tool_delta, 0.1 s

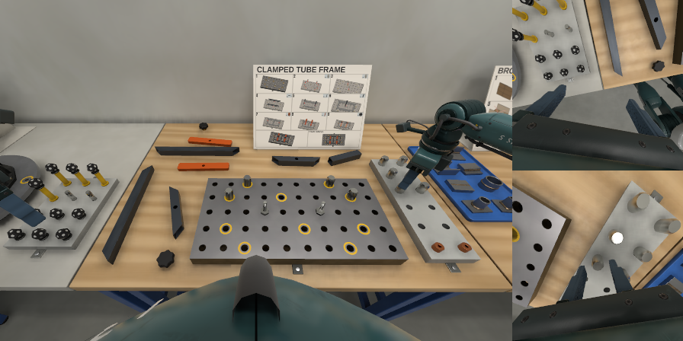R 436 429 390, 0 100 0, 71 0 70, 42. L -431 298 209, 0 100 0, 90 0 -44, 110. Base. Head 0 45. Camera 1351, 0 71 71, 100 0 0

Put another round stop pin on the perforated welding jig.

R500500518 L500500500 B500500500 E499500
